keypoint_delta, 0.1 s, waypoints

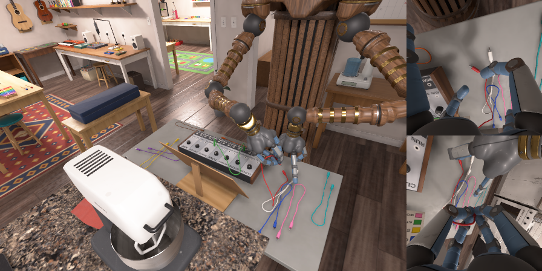R 264 658 678, 56 82 -11, 43 -40 -81, 5, tips 0 -12 178, 13 0 178, 0 12 178, -12 0 178. L 367 800 804, -2 100 0, 100 2 -6, 44, tips 0 32 163, 146 0 157, 0 -31 163, -146 0 157. Base. Camera 879, -5 59 80, 100 9 0

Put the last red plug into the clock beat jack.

R501500500502498495498502503t501526481i461500468m502462469r537500469 L498520503509498499500500496t500500500i500500500m500499501r499500499 B500500500
